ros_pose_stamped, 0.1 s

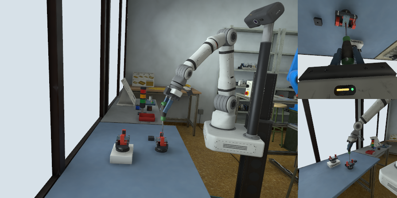R 414 315 228, 38 22 -90, -50 87 0, 33. Base. Camera 295 1345 469, 19 -97 -18, -98 -20 6
pose: {position: {x: 0.4138, y: 0.3151, z: 0.2276}, orientation: {x: -0.252, y: 0.941, z: 0.060, w: 0.218}}
gripper: {position: 0.0326}
base: {forward: 0.0000, left: 0.0000, turn_left: 0.000}

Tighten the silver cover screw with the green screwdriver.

pose: {position: {x: 0.4142, y: 0.3154, z: 0.2225}, orientation: {x: -0.138, y: 0.965, z: 0.034, w: 0.222}}
gripper: {position: 0.0000}
base: {forward: 0.0002, left: 0.0000, turn_left: 0.000}
